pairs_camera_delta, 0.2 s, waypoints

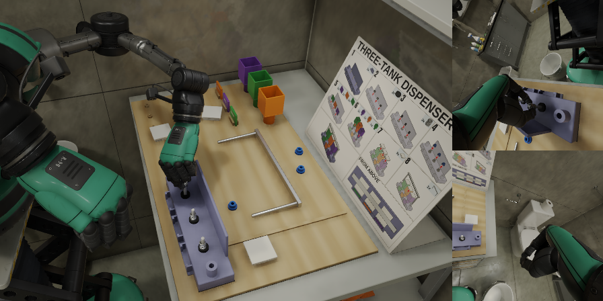R -144 101 491, -1 73 68, 95 22 -22, 0, tips 16 37 123, 17 49 125, 7 44 68, -10 41 61, -22 40 55. L -95 69 873, 21 79 58, 45 -61 66, 2, tips 16 -33 124, 16 -57 126, 6 -44 64, -10 -41 58, -22 -41 52. Base. Camera 729, 0 -73 -68

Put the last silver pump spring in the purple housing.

R: position x=+0 y=+0 z=+0 rotation rx=+0.4 ry=+0.3 rz=-0.1 thumb thumb_x=+0 thumb_y=+2 thumb_z=-1 index index_x=+0 index_y=+1 index_z=+0 middle middle_x=+0 middle_y=+0 middle_z=+0 ring ring_x=+0 ring_y=-1 ring_z=+1 little little_x=+0 little_y=+0 little_z=+0 | L: position x=-1 y=+5 z=+4 rotation rx=+0.0 ry=+0.5 rz=-0.5 grip=-2 thumb thumb_x=+0 thumb_y=-7 thumb_z=-2 index index_x=+1 index_y=+6 index_z=-2 middle middle_x=+0 middle_y=+0 middle_z=+0 ring ring_x=+0 ring_y=+1 ring_z=+1 little little_x=+1 little_y=+1 little_z=+1 | base forward=+0 left=+0 turn_left=+0.0
